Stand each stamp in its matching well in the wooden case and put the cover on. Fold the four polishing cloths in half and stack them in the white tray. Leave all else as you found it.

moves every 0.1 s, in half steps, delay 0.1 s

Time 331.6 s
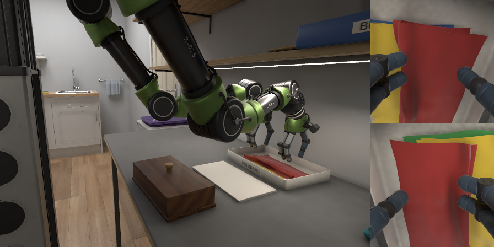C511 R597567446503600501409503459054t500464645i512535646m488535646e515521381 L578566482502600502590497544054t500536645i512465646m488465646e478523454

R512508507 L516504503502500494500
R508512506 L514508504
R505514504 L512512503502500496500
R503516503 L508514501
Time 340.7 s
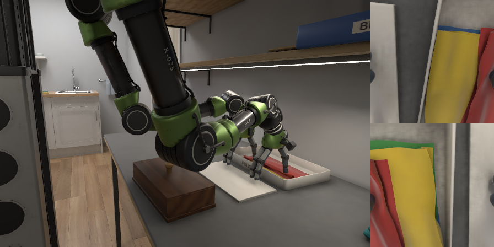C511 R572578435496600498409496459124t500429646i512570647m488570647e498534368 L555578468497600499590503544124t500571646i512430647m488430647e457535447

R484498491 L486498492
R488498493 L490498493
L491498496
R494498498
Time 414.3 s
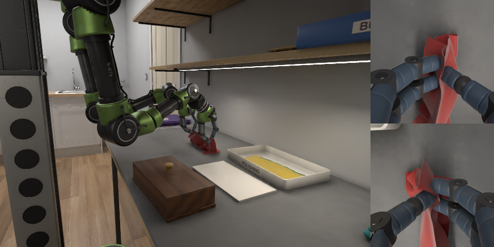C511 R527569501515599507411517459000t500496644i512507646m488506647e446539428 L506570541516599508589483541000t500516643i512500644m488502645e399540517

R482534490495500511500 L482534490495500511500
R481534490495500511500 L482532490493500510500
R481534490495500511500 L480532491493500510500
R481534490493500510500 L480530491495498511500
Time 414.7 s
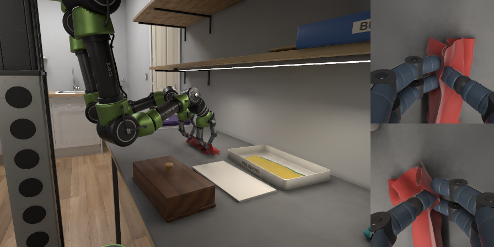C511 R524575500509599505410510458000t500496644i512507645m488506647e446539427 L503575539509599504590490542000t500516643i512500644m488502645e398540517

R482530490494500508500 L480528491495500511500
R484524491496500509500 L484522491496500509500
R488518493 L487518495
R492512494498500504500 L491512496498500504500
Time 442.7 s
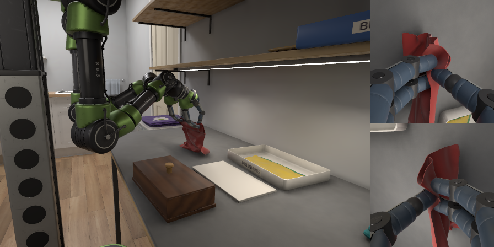C511 R514548494537591518417541462000t500496644i512507646m488506647e433540413 L495549534536592517583460538000t500507644i512496646m488496646e381540515

R522454509508500482500 L522454514509498480500
R520454509508500482500 L521454513510500481500
R520454509508500482500 L519452510510500482500
R518454508508500482500 L518452510510500482500
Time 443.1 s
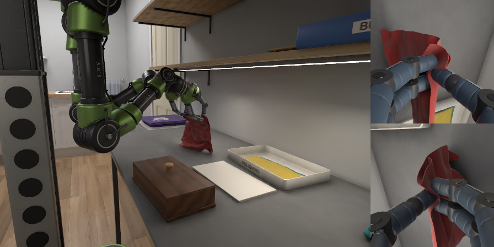C511 R518541497546586522422551464000t500496644i512507646m488506647e434540415 L499542536545587521579450537000t500507644i512496646m488496646e382540515

R517452505507502483500 L518452510507500483500
R516450504507502483500 L516452509507500483500
R516450504507500483500 L513450510507500483500
R513450505507500483500t500521487 L511450509507500483500
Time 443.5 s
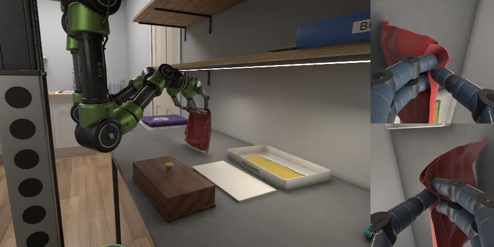C511 R521532498555580525428560467000t500496644i512507646m488506647e435540416 L503533538554580525573441534000t500507644i512496646m488496646e384540515

R511450505507500483500 L512450507507500483500
R511448505507500483500 L512450507509500484500
R512450503509500484500 L512448507509500484500
R512450503509500484500 L510450507509500484500
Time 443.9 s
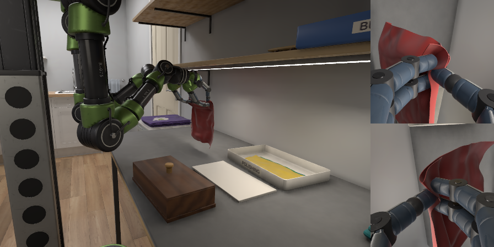C511 R524524499561574529433568469000t500496644i512507646m488506647e436540418 L505525539561574528567433531000t500507644i512496646m488496646e386540515

R512454503506500485500 L508454506506500485500
R510460502505500487500 L507460505505500487500
R506470501 L505470504504500491500
R504480500502502494500 L503480503
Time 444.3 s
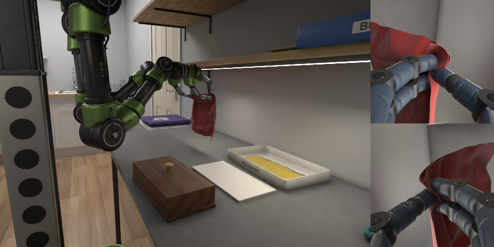C511 R525517500566568531438573471000t500496644i512507646m488506647e437540419 L507518540566569531562427529000t500507644i512496646m488496646e387540515

R503488499502502496500 L501488503502500496500
hold
hold
hold
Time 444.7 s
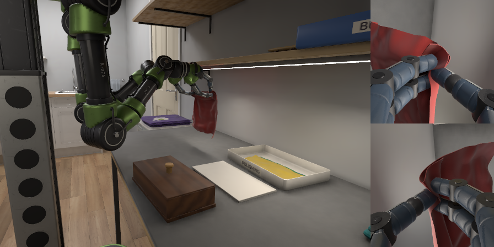C511 R526515501568567531439575472000t500496644i512507646m488506647e438540419 L508517540567567531561426528000t500507644i512496646m488496646e388540515

hold
hold
hold
hold
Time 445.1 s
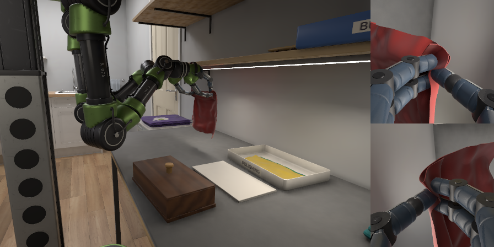C511 R526515501568566531440575472000t500496644i512507646m488506647e438540419 L508517540567567531561426528000t500507644i512496646m488496646e388540515

hold
hold
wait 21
B500498500
B500490500
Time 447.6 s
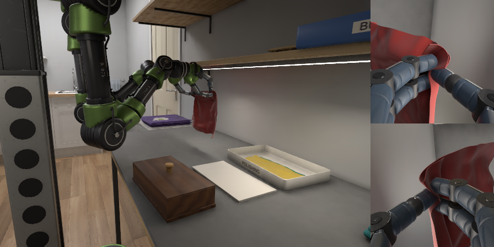C511 R526515501568566531440575472000t500496644i512507646m488506647e438540419 L508517540567567531561426528000t500507644i512496646m488496646e388540515

B500479500
B500467500
B500456500
B501447500
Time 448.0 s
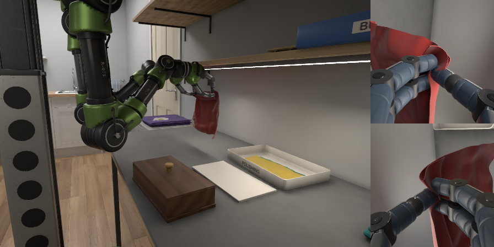C511 R530515493568566531440575472000t500496644i512507646m488506647e443540408 L511517532567567531561426529000t500507644i512496646m488496646e393540504

B501440500
B501435500
B500431500
B500430500
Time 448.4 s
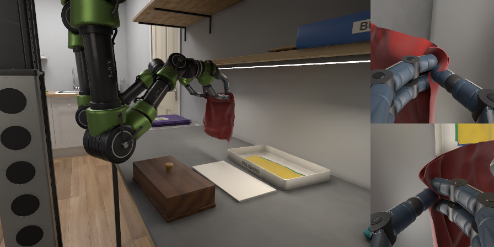C511 R542515470568566531440575472000t500496644i512507646m488506647e455540385 L523517509567567531561426528000t500507644i512496646m488496646e405540481

B500430499
B501433499
B501438500
R498502499 B500444500
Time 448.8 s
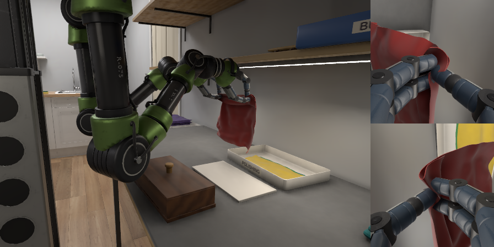C511 R555515444568566532439575473000t500496644i512507646m488506647e467540361 L536516483567567531561426528000t500507644i512496646m488496646e418540457

B500452500
B500462500
B500474500
B500485500
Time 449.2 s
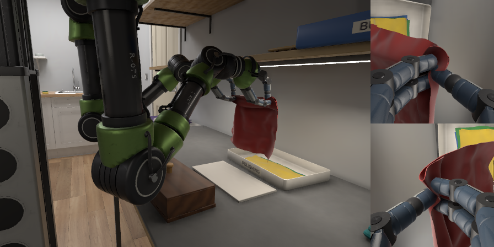C511 R563515427568566532439575473000t500496644i512507646m488506647e475540346 L545517467567567531561426528000t500507644i512496646m488496646e425540442

hold
hold
hold
hold
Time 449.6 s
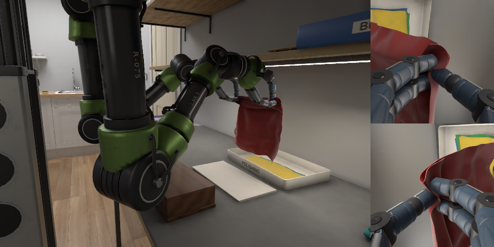C511 R564515426568566531440575472000t500496644i512507646m488506647e475540345 L545517466567567531561426528000t500507644i512496646m488496646e426540441

hold
R500498496 L500498496
hold
hold
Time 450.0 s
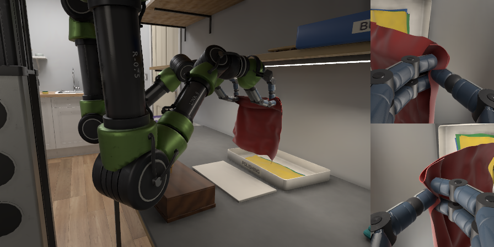C511 R564515426568566531439575473000t500496644i512507646m488506647e475540345 L546517465567567531561426528000t500507644i512496646m488496646e426540441

hold
hold
hold
hold
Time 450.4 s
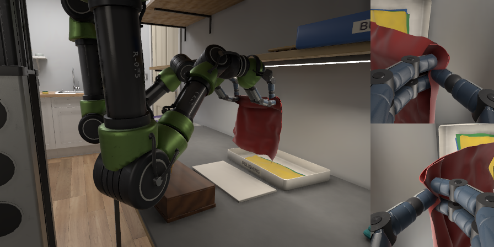C511 R564515426568566531440575472000t500496644i512507646m488506647e476540345 L546516465567567531561426528000t500507644i512496646m488496646e426540441

hold
hold
hold
hold
hold
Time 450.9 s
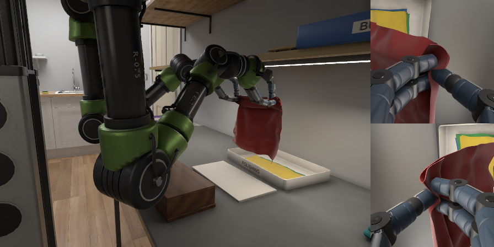C511 R564515426568566531440575473000t500496644i512507646m488506647e476540345 L546516465567567531561426528000t500507644i512496646m488496646e426540441

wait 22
R499502497
R496506498 L496504500
R496512498 L496510500
R493520501499500502500 L495520502
R492528503 L494528504499500502500
R491534505498500504500 L494534504
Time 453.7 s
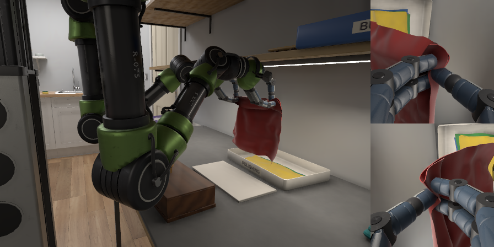C511 R563517426568567531439574472000t500496644i512507646m488506647e475540344 L545518466567567531561426528000t500507644i512496646m488496646e424540441

R490538504 L493538506498500504500
R490538504498498504500 L493538506
R490540504498498504500 L493538506
R495540507498498504500 L499538506498498504500
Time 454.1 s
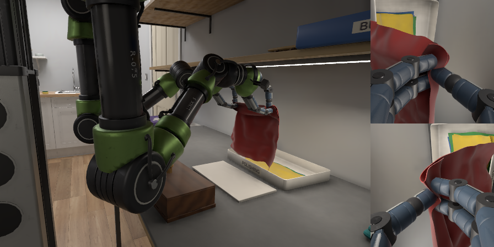C511 R562523427566568531438573472000t500496644i512507646m488506647e473540342 L544524467566569530562427529000t500507644i512496646m488496646e420540440

R501538509498500504500 L506536507498498504500
R511534511498500506500 L515532511498500506500
R519530512498500506500 L523528512498500506500
R525526513498500506500 L528524512498500506500
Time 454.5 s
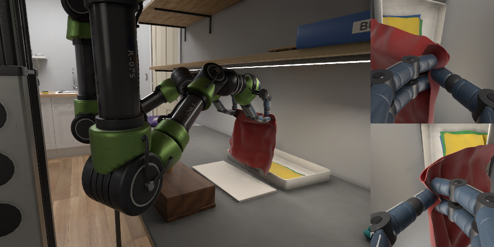C511 R563529429564570530436571471000t500496644i512507646m488506647e473540342 L546531468564571530564429530000t500507644i512496646m488496646e421540440

R529524513498500506500 L529522513498500506500
R529522513498500506500 L529522513498500506500
R532520511498500506500 L529520513498500506500
R529520513498500506500 L529520513498500506500
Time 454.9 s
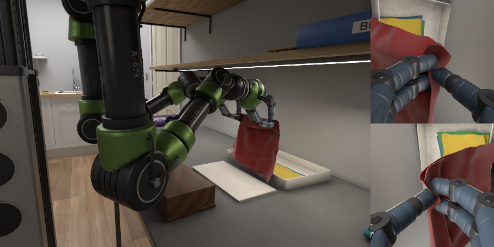C511 R567534431562573529434569470000t500496644i512507646m488506647e476540345 L551535470562573529566432531000t500507644i512496646m488496646e427540441

R531520513498500506500 L529518513498500506500
R531520513498500506500 L531518513498500506500
R531520513498500506500 L531518513498500506500
R531520513497500507500 L531518513498500506500
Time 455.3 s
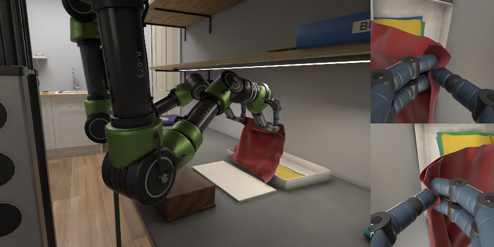C511 R573537433560575528432566468000t500496644i512507646m488506647e479540349 L556538473559575528568434532000t500507644i512496646m488496646e432540442

R532520511497500507500 L531518513497500507500
R531518513497500507500 L531518513497500507500
R531518513497500507500 L531518513495500507500
R531518513498500506500 L531518513496500505500
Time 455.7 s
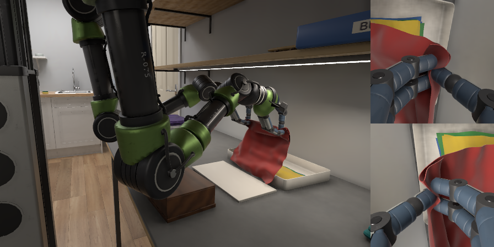C511 R578541435557578527429563467000t500496644i512507646m488506647e482539352 L561541475557578527571437533000t500507644i512496646m488496646e437539442

R532518511498500506500 L531518513498500506500
R533518514498500506500 L531518513497500507500
R533516514497500507500 L531516513497500507500
R533516514497500507500 L531514513497500507500
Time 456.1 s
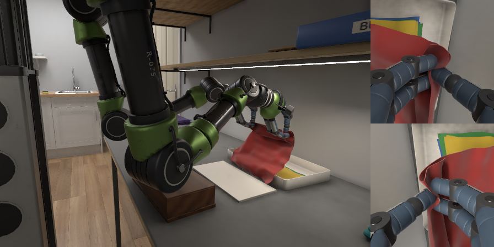C511 R583544438554580526427560466000t500496644i512507646m488506647e486538356 L566544477554580525573440534000t500507644i512496646m488496646e443538444

R533516514497500507500 L533514514498500506500
R533514514498500506500 L533514514498500506500
R535512515498500506500 L533512514498500506500
R535512515498500506500 L533512514
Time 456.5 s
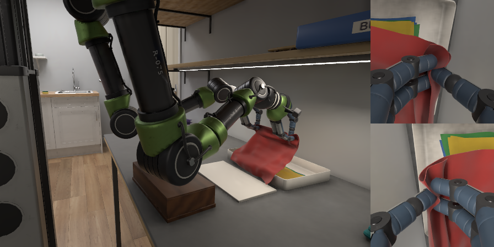C511 R589547441550583524424556465000t500496644i512507646m488506647e492536362 L573548480550583524575444535000t500507644i512496646m488496646e451536445

R535512515498500506500 L533510514498500506500
R535512515498500506500 L535510515498500506500
R535510515498500506500 L533510514498500506500
R532508511 L531508513498500506500
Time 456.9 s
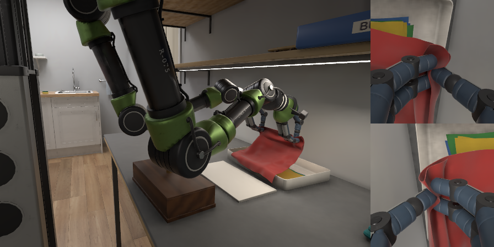C511 R596549443547585523423552465000t500496644i512507646m488506647e497534366 L578550482547585523577447536000t500507644i512496646m488496646e457534447

R527508509498500504500 L526508511
R518506508 L518504508
R511504505499500502500 L511504505497500501500
R506500502 L506500502
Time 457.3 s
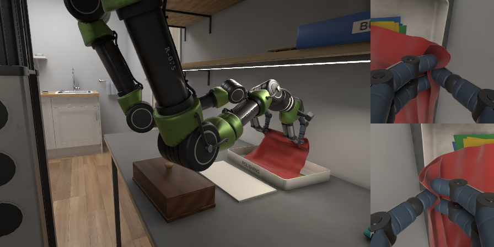C511 R600551445546586522422550464000t500496644i512507646m488506647e501532368 L583551484545586522578449536000t500507644i512496646m488496646e461532448

hold
hold
hold
hold
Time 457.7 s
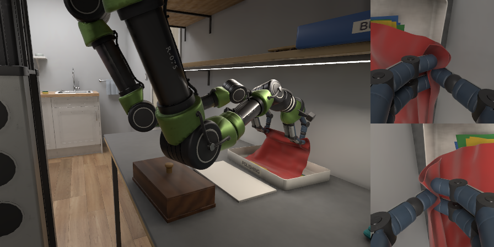C511 R601551445545586522421550464000t500496644i512507646m488506647e501532368 L583551484545587521578450537000t500507644i512496646m488496646e462532449

hold
R498502499499500502500 L498502499499500502500
R498506499497500503500 L498506499498500504500
R500512500495500507500 L498512499497498507500
R499518502493500510500 L497518501496498509500
R499522502494500515500 L497522501495498513500
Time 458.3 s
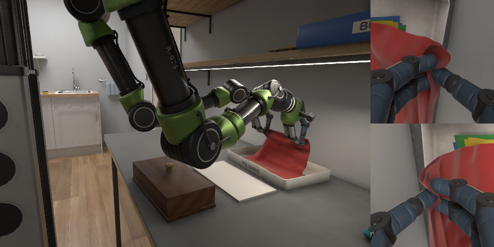C511 R601553445543588520420548463000t500496644i512507646m488506647e502532369 L583553484543588520579453538000t500507644i512496646m488496646e463532449

R497524501494500515500 L497524501494498515500
R494526499491500516500 L494526499494498515500
R490526498491500516500 L491526496494498515500
R487524495491500516500 L487526495493498517500
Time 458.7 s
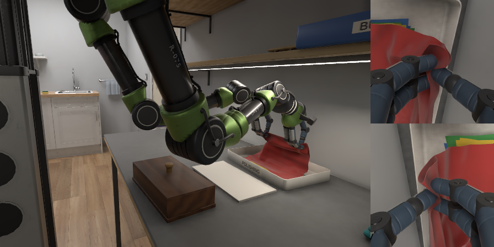C511 R600557446536592516417539461000t500496644i512507646m488506647e504530371 L583557484536592518582460540000t500507644i512496646m488496646e465530449

R485522494492500518500 L487522495490498518500
R483522493492500518500 L483522493490500518500
R482520492492500518500 L482520492490500518500
R480518491492500518500 L480518491490500518500
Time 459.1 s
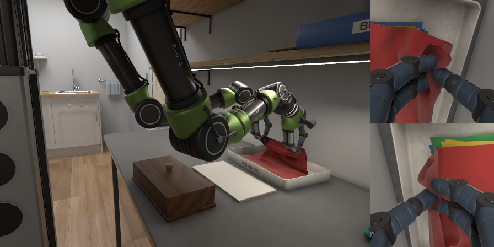C511 R598561445528595512414530460000t500496644i512507646m488506647e506529372 L581561484528595514585469543000t500507644i512496646m488496646e467529450

R479516489492500518500 L480516491492500518500
R479516489492500518500 L478516491491500520500
R479516489492500518500 L478516491491500520500
R478514491490500519500 L478514491490500519500
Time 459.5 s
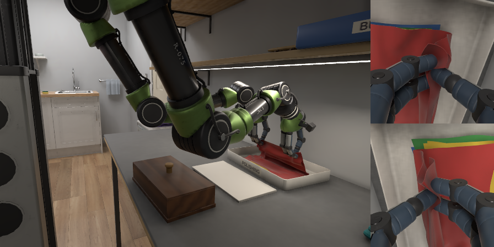C511 R594565443516598508411518459000t500496644i512507646m488506647e507528374 L577565482516598509588482544000t500507644i512496646m488496646e470528451

R478512491490500519500 L476512490490500519500
R478510491490500519500 L476510490490500519500
R478510491491500520500 L478508491490500519500
R478508491492500518500 L480506491490500518500
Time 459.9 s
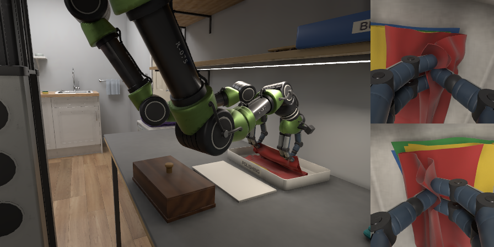C511 R591567442506600502409506458000t500496644i512507645m488506647e509527375 L573567480505600503589494545000t500507644i512496646m488496646e472527452

R482506490493500517500 L482504492493500517500
R485504494495500513500 L485504494495500513500
L489500495
R493500497
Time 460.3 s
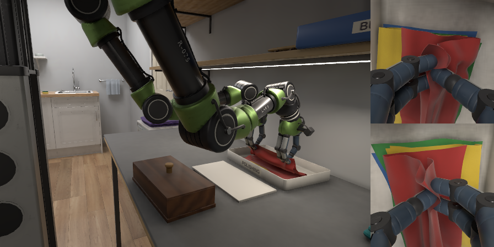C511 R588568440497600498409497458000t500496644i512507645m488506647e511526376 L571568479497600499589503545000t500507644i512496646m488496646e473526452

R496500498499500502500 L496500498499500502500
hold
R498498499
L498498499
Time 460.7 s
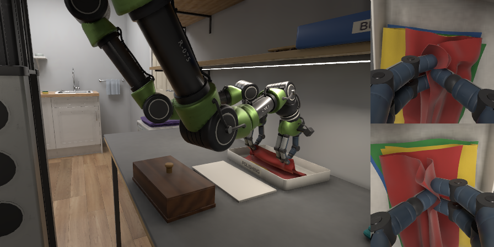C511 R588568440495600498409495458000t500496644i512507645m488506647e511525376 L570569479495600498589505545000t500507644i512496646m488496646e474525452

hold
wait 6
R497500497 L496500498
R497502497499500502500 L496502498
R494506498 L494506498499500502500
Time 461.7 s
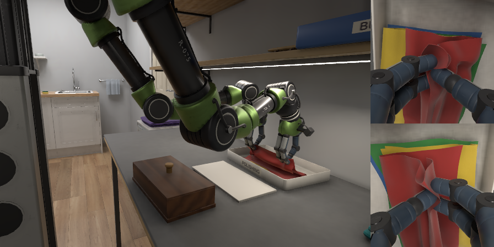C511 R587568440495600498409495458000t500496644i512507645m488506647e511525376 L570569479495600498589505545000t500507644i512496646m488496646e474525452

R494510498498500504500 L494508498497500503500
R493512497 L493512497
R494514498498500504500 L494512499497498503500
R496514498 L496514500
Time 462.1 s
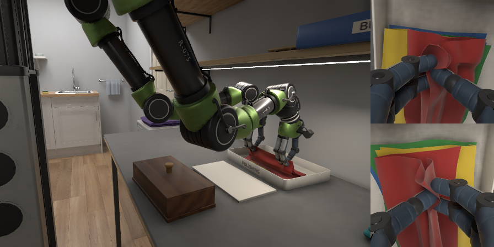C511 R587571440493600497410492458000t500496644i512507645m488506647e511525376 L569571479494600496589507545000t500507644i512496646m488496646e473526452

R500514500 L499512502499500502500
R504514502499500502500 L504512502499500502500
R506512501 L506512502
R508512501 L507512503
